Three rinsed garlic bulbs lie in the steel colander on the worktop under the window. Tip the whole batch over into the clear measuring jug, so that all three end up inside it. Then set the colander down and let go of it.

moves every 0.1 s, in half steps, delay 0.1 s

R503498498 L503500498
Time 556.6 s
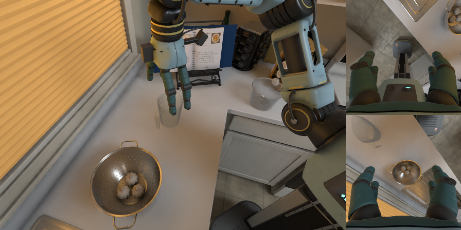C549 R497572334500600500545500411112t519434631i519566631m481566631r481434631e565534365 L539568238500600500455500589112t519566631i519434631m481434631r481566631e606529205

R503502498500498500500
R499514494499486498500
R489538486496468498500e473524514
R478570476492444498500e456546524 L504498500
R472600465486420499500e440572536
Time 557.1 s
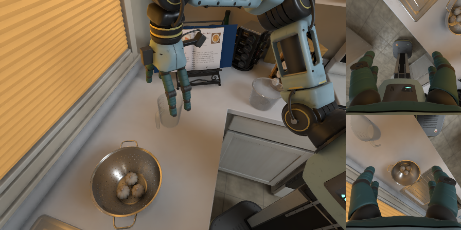C549 R497574333501600500551499414112t519434631i519566631m481566631r481434631e564534365 L539568238500600500455500589112t519566631i519434631m481434631r481566631e606529205

R467626457480398502500e433598544
R470644450473380509500e433622552
R474652448465370519500e442648558
R480654451460366531500e460668561
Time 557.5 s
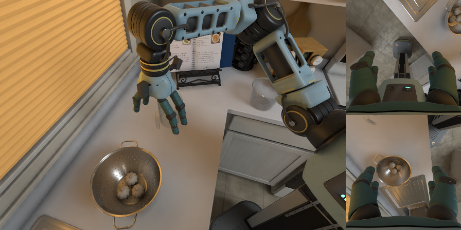C549 R491595326503599490590492456112t519434631i519566631m481566631r481434631e552553374 L538568238500600500455500589112t519566631i519434631m481434631r481566631e606529205

R485646463457370545500e485680560
R488632479458380555500
R489616504463396566500e543680553
R491598528473412572500e572668546
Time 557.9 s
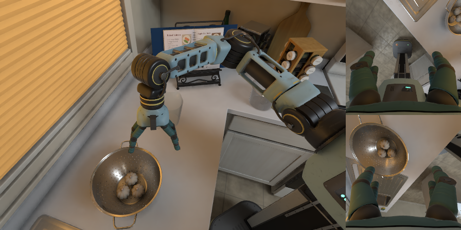C549 R487615320498596471598507517112t519434631i519566631m481566631r481434631e550573381 L538568238500600500455500589112t519566631i519434631m481434631r481566631e606529205

R492582553484432575500e593648538
R495566573495448570500e601622528
R501552579505462562500e595592518
R505540574510474552500e583566511
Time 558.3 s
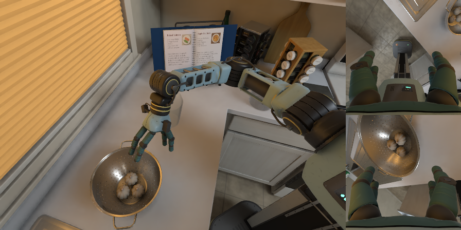C549 R485629325479587454573545552112t519434631i519566631m481566631r481434631e562598387 L539567239500600500455500589112t519566631i519434631m481434631r481566631e606529205

R505526560511482538500
R504514537509490523500
R504506519
hold
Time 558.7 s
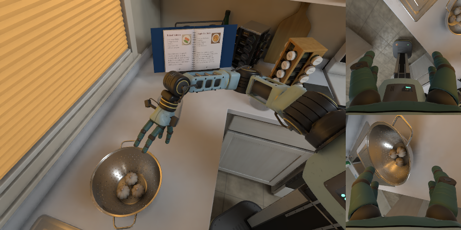C549 R485635336465582455553557562112t519434631i519566631m481566631r481434631e573607389 L539567239500600500455500589112t519566631i519434631m481434631r481566631e606529205

hold
hold
hold
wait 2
R505496497
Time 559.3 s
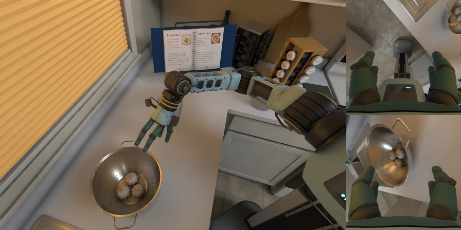C549 R485635337464582455552557563112t519434631i519566631m481566631r481434631e574608389 L539568238500600500455500589112t519566631i519434631m481434631r481566631e606529205

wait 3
R504498500
hold
hold
R500522493t500509500i500491500m500491500r500509500
R498548485501502502500t500512500i500488500m500488500r500512500
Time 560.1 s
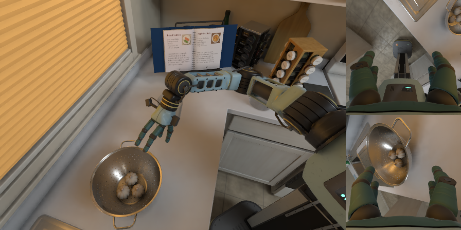C549 R485635337464582455552557563112t519434631i519566631m481566631r481434631e575608389 L539568238500600500455500589112t519566631i519434631m481434631r481566631e606529205

R491578477t500511500i500489500m500489500
R488596472500504500500t500511499i500490499m500490499r500510499
R483604468t500511500i500489500m500489500r500511500
R481604467t500511500i500489500m500489500r500511500
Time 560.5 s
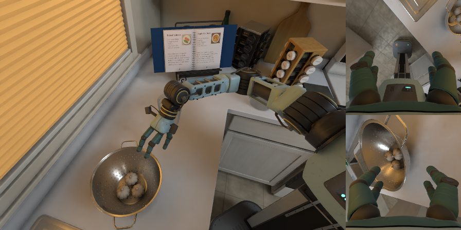C549 R484645334463582456553557563091t519447631i519554631m481554631r481446631e574608388 L539568238500600500455500589112t519566631i519434631m481434631r481566631e606529205

R480594470t500512500i500488500m500488500r500512500e460478496
R483580475t500512500i500489500m500489500r500511500
R486562480t500512500i500489500m500489500r500511500
R492546486t500512500i500488500m500488500r500512500
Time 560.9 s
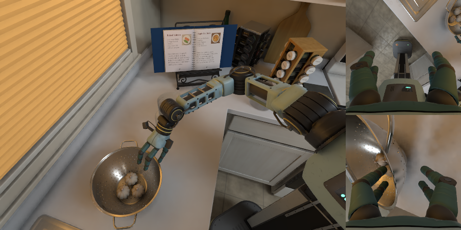C549 R480660329464582456553557563064t519462631i519541631m481541631r481459631e568606388 L539568238500600500455500589112t519566631i519434631m481434631r481566631e606529205

R495526491t500512500i500488500m500488500r500512500
Rt500505500i500488500m500488500r500512500
R502502499t500505500i500494500m500494500r500505500
Rt500501500i500494500m500494500r500506500
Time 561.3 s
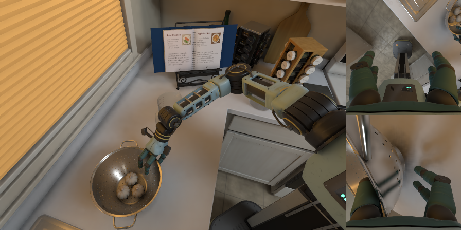C549 R479666327463582456553557562038t519475631i519528631m481528632r481472631e565604387 L539568238500600500455500589112t519566631i519434631m481434631r481566631e606529205

Ri500494500m500494500r500503500
Rt500499500r500501500
Ri500494500m500494500
Ri500494500m500494500
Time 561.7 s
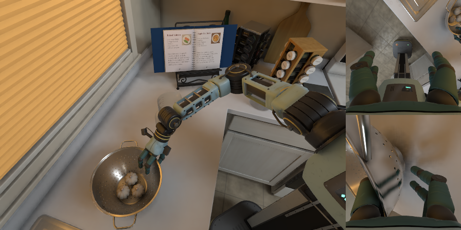C549 R479666327463582456553557562030t519476631i519521631m481521631r481476631e565604387 L539568238500600500455500589112t519566631i519434631m481434631r481566631e606529205

Ri500494500m500494500
Ri500494500m500494500
Ri500494500m500494500
Ri500494500m500494500
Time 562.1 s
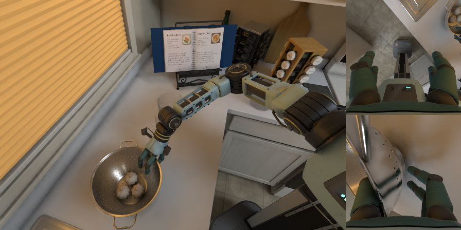C549 R479666327463582456553557562024t519475631i519515631m481515631r481475631e565604387 L539568238500600500455500589112t519566631i519434631m481434631r481566631e606529205

Ri500494500m500494500
Ri500494500m500494500
Ri500494500m500494500
Rt500510497i500486493m500486493r500516495
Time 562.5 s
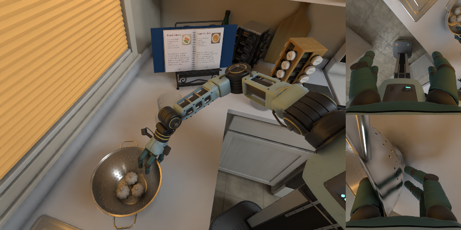C549 R479666327463582456553557562018t519475631i519509632m481509632r481475631e565604387 L539568238500600500455500589112t519566631i519434631m481434631r481566631e606529205

Rt500521493i500474483m500474483r500531487
Rt500527488i500468473m500467473r500540478
Rt500519491i500470475r500527485
Rt500514493m500469474
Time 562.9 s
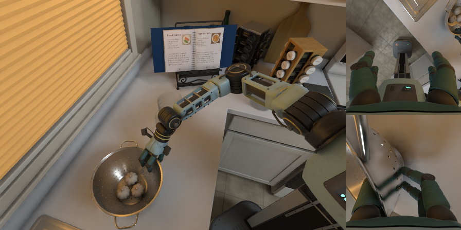C549 R479667327464582457554557563000t519487628i519501629m481502629r481488628e565603387 L538568239500600500455500589112t519566631i519434631m481434631r481566631e606529205

Ri500471475
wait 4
R503494498
hold
hold
R504478500
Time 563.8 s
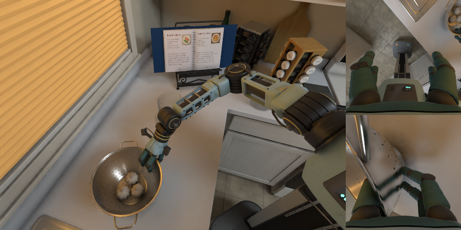C549 R479667327464583457554556563000t518488627i519501628m481501629r481489628e564603387 L538568238500600500455500589112t519566631i519434631m481434631r481566631e606529205

R507458500
R514432503t500513494i500470474m500469473
R523414507498502504500
R540394513496510500500
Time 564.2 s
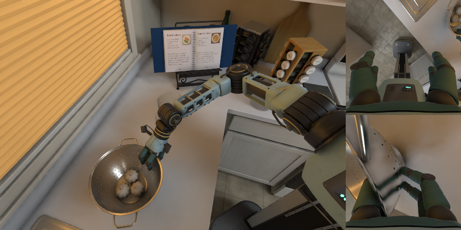C549 R480661328464583457554556563000t518488627i519501628m481501629r481489628e566604387 L538568238500600500455500589112t519566631i519434631m481434631r481566631e606529205

R558382519493516497500
R575382525488526491500
R589392528482532485500
R594410528475534482500
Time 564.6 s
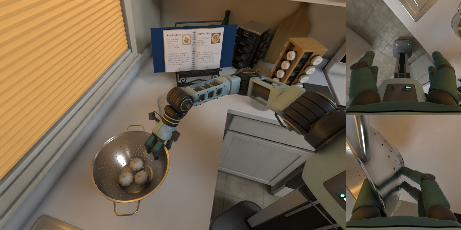C549 R488643330462582458561557556000t518488627i519501628m481501629r481489628e575608388 L539568238500600500455500589112t519566631i519434631m481434631r481566631e606529205

R594424528472536480500
R588438527469534479500e576536487
R584448524466534478500e574534484
R580456524465534481500e575534478
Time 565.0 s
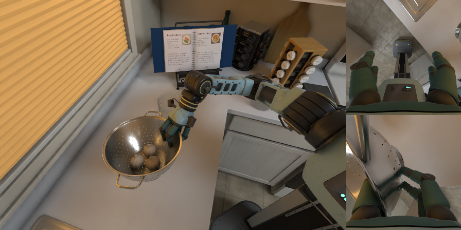C549 R502632335462580454576556535000t518488627i519501628m481501629r481488628e587615387 L539568238500600500455500589112t519566631i519434631m481434631r481566631e606529205

R577462524464534482500t500512495m500469472r500524487e579538472
R575468525463534485500e582540465
R574472526461534486500
R570478528461534489500
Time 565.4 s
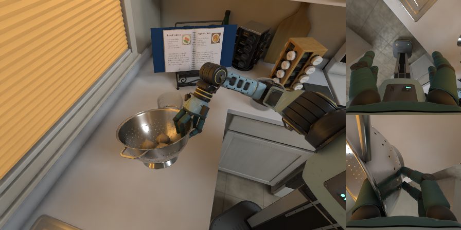C549 R513626339461575446585552509000t518487627i519501628m481501628r481488628e599620384 L539568238500600500455500589112t519566631i519434631m481434631r481566631e606529205

R567482530462532490500
R563488532463532492500
R557492533464528494500
R549496531467526496500
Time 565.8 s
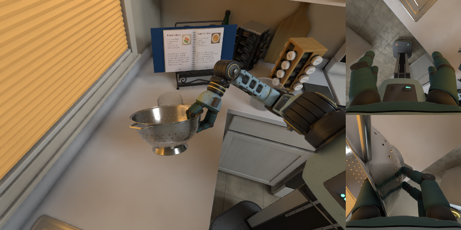C549 R523624344455566440588545484000t518488627i519501628m481501628r481488628e612626376 L539568238500600500455500589112t519566631i519434631m481434631r481566631e606529205

R539498526473520498500
R526500517483514499500i500470473r500525486
R515500510
hold
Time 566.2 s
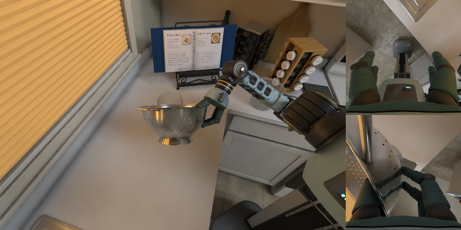C549 R528624348450559437586540469000t518488627i519501628m481501628r481488628e620629368 L539568238500600500455500589112t519566631i519434631m481434631r481566631e606529205

hold
R504496500500500504500
hold
hold
R502492515491500505500
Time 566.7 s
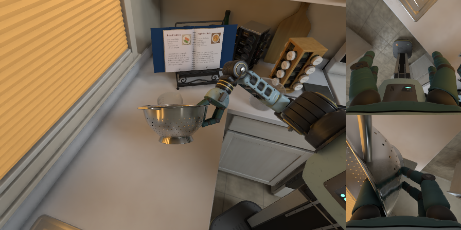C549 R528624348449559437586539468000t518488627i519501628m481501628r481488628e621630367 L538568239500600500455500589112t519566631i519434631m481434631r481566631e606529205

R501486532481500504500
R499482552470500501500
R496478563463500501500
R497476565460500499500
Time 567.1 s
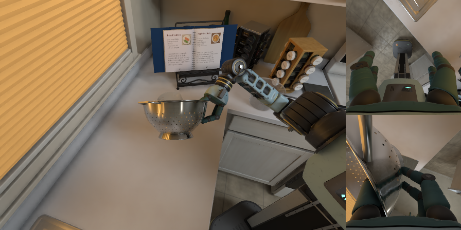C549 R528623352449554433586537465000t518488627i519501628m481501628r481488628e620630368 L539568238500600500455500589112t519566631i519434631m481434631r481566631e606529205

R495474561458500500500
R498476555458500500500
R495476547458500500500
R494478541461500500500
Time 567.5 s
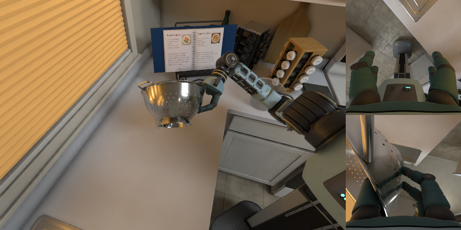C549 R527619362450539422587527458000t518488627i519501628m481500628r481487628e615630371 L538568239500600500455500589112t519566631i519434631m481434631r481566631e606529205

R494478536462500499500
R493480532465500500500t500511495i500469472
R494480529468500501500
R494482525470500501500
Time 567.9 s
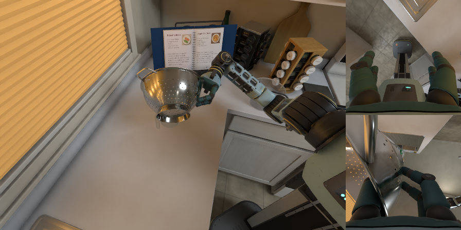C549 R525616368451522416587515453000t518488627i519501628m481500628r481487628e611630373 L539568239500600500455500589112t519566631i519434631m481434631r481566631e606529205

R494484522474500499500
R496484521474500499500t500511496r500528485
R498484520477500500500
R498486520475500501500
